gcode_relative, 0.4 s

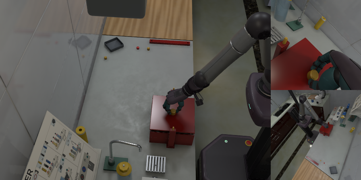R 508 91 139, 2 0 -100, 98 17 2, 21, tips 16 26 124, 25 62 126, 7 62 125, -10 43 56, -22 42 51. Base. Camera 595 1008 1363, 7 -64 -76, -99 -10 0

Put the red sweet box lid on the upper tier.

G91 G1 X0.0 Y0.0 Z0.0 A0.0 B0.0 C0.0 S6.2
